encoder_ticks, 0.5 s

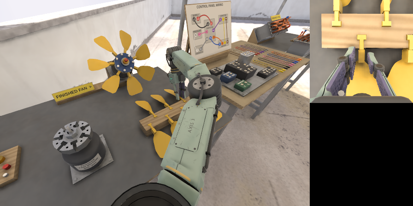R joints 36 102 -107 49 -77 107 -20, 809 -200 66, -33 -18 -93, -49 87 0, 26. Torso joints 603. Base. Camera 238 -6 558, 72 -5 -69, -7 -100 0
2463,3214,827,2604,1176,3261,1818,26,603,0,0,2048

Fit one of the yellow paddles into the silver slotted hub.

2463,3214,826,2603,1175,3261,1818,7,603,0,0,2048
